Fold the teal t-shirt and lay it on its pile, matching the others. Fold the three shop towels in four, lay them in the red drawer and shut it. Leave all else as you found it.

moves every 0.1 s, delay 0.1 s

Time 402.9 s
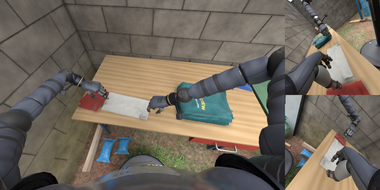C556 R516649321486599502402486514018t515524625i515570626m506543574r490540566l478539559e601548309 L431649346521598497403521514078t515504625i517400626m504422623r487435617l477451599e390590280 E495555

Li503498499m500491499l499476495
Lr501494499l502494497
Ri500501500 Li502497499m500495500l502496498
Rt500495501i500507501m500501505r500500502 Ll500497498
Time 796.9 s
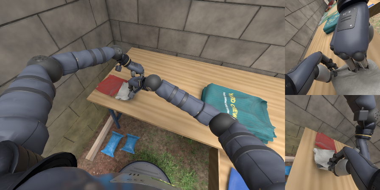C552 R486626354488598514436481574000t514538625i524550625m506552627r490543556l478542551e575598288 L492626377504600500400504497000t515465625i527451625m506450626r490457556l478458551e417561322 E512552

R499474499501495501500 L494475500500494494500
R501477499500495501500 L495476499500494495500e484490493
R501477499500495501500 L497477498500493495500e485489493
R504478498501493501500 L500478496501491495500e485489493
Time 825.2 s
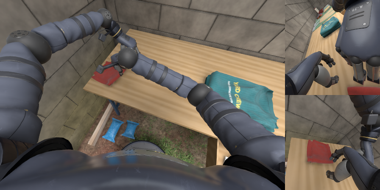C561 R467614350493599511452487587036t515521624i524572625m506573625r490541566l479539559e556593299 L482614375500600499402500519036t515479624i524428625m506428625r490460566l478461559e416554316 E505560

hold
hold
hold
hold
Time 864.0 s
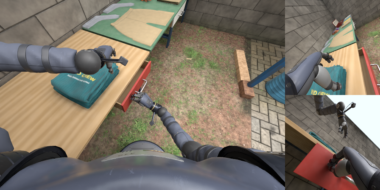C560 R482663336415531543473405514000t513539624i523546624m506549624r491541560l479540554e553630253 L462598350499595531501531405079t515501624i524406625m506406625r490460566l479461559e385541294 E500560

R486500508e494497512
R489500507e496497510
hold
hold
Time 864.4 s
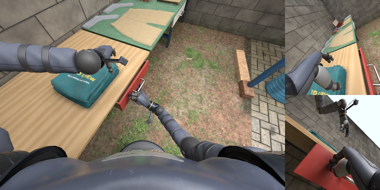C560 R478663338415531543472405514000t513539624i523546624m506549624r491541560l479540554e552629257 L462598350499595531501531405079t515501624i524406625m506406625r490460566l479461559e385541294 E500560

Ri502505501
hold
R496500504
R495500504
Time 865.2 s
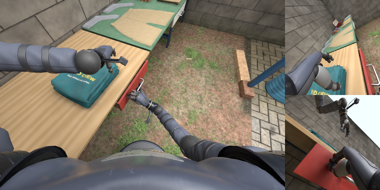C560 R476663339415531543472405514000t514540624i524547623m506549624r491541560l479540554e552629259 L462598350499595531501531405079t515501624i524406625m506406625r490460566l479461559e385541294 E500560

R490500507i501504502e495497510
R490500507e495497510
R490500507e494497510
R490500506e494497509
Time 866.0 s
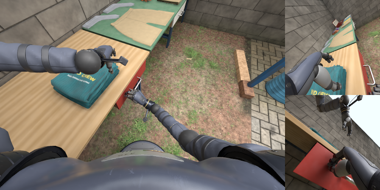C560 R472663341415531543473405514000t513540624i523546623m506549624r491541560l479540554e550627264 L462598350499595531501531405079t515501624i524406625m506406625r490460566l479461559e385541294 E500560

hold
hold
R494500505
R492500505
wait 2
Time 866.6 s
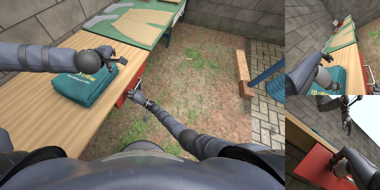C560 R471663342415531543473405514000t513539624i523546623m506549624r491541560l479540554e550627265 L462597351499595531501531405079t515501624i524406625m506406625r490460566l479461559e385541295 E500560

hold
R500501502 L500501500
R507501498 L501500500
R512500494e507505486 L502500499500501500500
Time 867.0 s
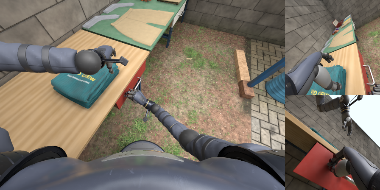C560 R473663341415531543472405514000t514540624i524548624m506549624r491541560l479540554e551627264 L462598350499595531501531405079t515501624i524406625m506406625r490460566l479461559e385541294 E500560

R517500491e507506482 L504499498
R519499490t499502499i500499500 L505498497500501500500
R517500491i499499500 L504498498
R510501495 L502500500
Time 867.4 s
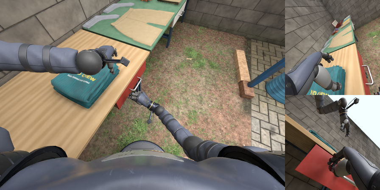C560 R480663338416531544472405514000t514541623i525550625m506550625r491541560l479540554e555629258 L464597349500595531500531405079t515501624i524406625m506406625r490460566l479461559e386541295 E500560

hold
Ri500499499
L499500499
R500499500 Lt500503500i500496500m500496500
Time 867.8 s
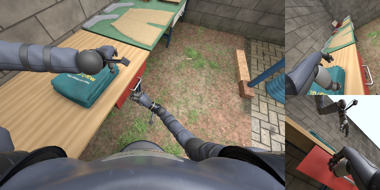C560 R481663337415531544472405514000t514541623i524550625m506550625r491541560l479540554e557629256 L464597349500595531500531405079t515501624i524406625m506406625r490460566l479461559e386541295 E500560

R505497499499501499500t499489503i503512504m501512504r499500501l500500501 L502499499500501500500t500511499i500488499m500488500
R510494497498503497500t499467504i503534505m502538505r499500502l500500502 L505498498t500511499
R517490495497505495500t500449499i501546501m501549501r500500502 L509497496500502500500
R521487494496506494500t501458496i497539496m500537498r500500502l500500502 L511496495499502500500
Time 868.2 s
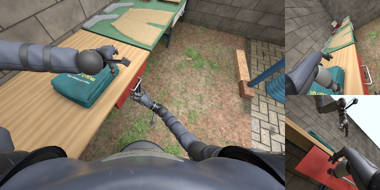C560 R484661336418535545470406517039t513520627i527573630m507575630r490541562l479540556e560630252 L466597348500595531499531405096t515511623i524395624m506395625r490460566l479461559e387541295 E500560

R523485494496507494500i497524495m499522496r500500502 L511496495499502500500m500499500
R522485495496507494500t501492498i498511497r500500502l500500502 L511496495499502500500
R522485495496507494500r500500502e521497476 L510496495499502500500
R522485496496507494500m500502499r500500502e521496479 L510496496499502500500
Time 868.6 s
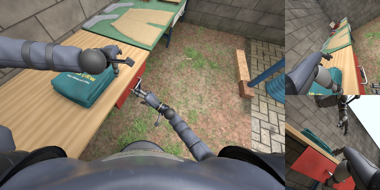C560 R494655334427546551463411526096t514487623i524605624m506605626r490541564l478540558e571630240 L470595346501596529496529404096t515512623i524394624m506394625r490460566l479461559e389540298 E500560

R522485497496507494500 L510497496499503500500
R522485497496507494500t501501501l501499501 L510497496499503500500
R521485498495506495500 L509497496499502500500e506494504
R521485498495506495500 L509497496
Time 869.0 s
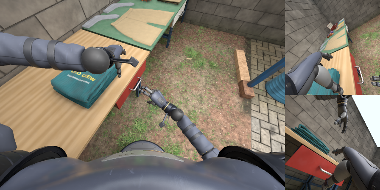C560 R505649333437555555458417536096t515488623i524606624m506606625r490541566l479539559e582627233 L475594345502596528492528404096t515512623i524394624m506394625r490460566l479461559e392539300 E500560

R521485499495505495500 L509498496499502500500
R521484499495505496500 L509498496
R521484501495505496500 L509497497500501500500
R521484501495505495500 L508498497500502500500
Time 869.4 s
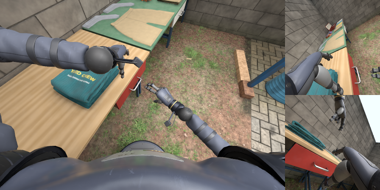C560 R514642332446564554456423546096t515488623i524606624m506607625r490541566l479539560e597621233 L479593343503596527490527404096t515512623i524394624m506394625r490460566l479461559e394537302 E500560

R522484502495505495500 L508498497499502500500
R521484502495505496500 L508498496
R521484502495505496500 L508498497499501500500
R521483502495505496500 L508499497
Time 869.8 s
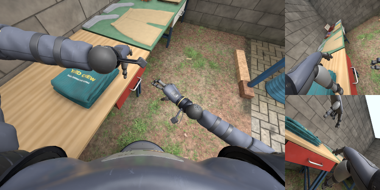C560 R524636333455572553455430556096t515488623i524606624m506607625r490541566l479539560e614607241 L482592341503597526488526404096t515512623i524394624m506394625r490460566l479461559e397537303 E500560

R521483503495505495500 L507499497499501500500
R520484504495505495500 L507499497499502500500
R519485504495504496500e518465516 L506498498
R516487504496504497500e516467514 L505499498500501500500
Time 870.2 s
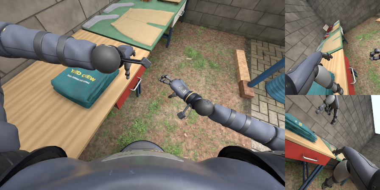C560 R534629334464579550455438564096t515488623i524606624m506607625r490541566l479539560e626592249 L486591340504597524486524404096t515512623i524394624m506394625r490460566l479461559e400536305 E500560

R513491503497503497500e510476510 L504499499
R508494502498502498500e506485506 L503500499e503496502
R504496501499501499500
hold
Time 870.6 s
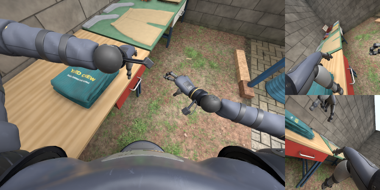C560 R539625336469582549456442569096t515488623i524606624m506607625r490541566l479539560e631581253 L487591340504597524485525404096t515512623i524394624m506394625r490460566l479461559e401535306 E500560

hold
hold
hold
L500499500
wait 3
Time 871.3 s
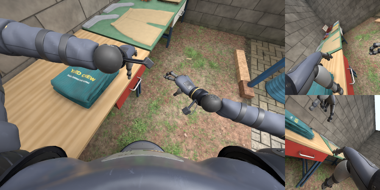C560 R539625335469582548456442569096t515488623i524606624m506607625r490541566l479539560e631580254 L487591340504597524485525404096t515512623i524394624m506394625r490460566l479461559e402535306 E500560

hold
hold
hold
hold
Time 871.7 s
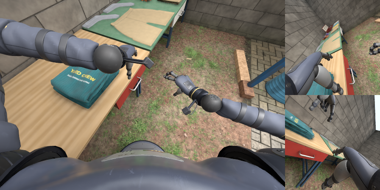C560 R539625335469582548456442569096t515488623i524606624m506607625r490541566l479539560e631580254 L487591340504597524485525404096t515512623i524394624m506394625r490460566l479461559e402535306 E500560

hold
hold
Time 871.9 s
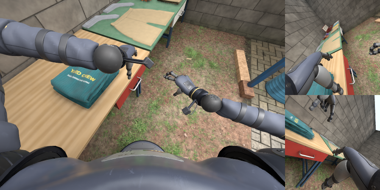C560 R539625335469582548456442569096t515488623i524606624m506607625r490541566l479539560e631580254 L487591340504597524485525404096t515512623i524394624m506394625r490460566l479461559e402535306 E500560

hold
hold
hold
hold
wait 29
done
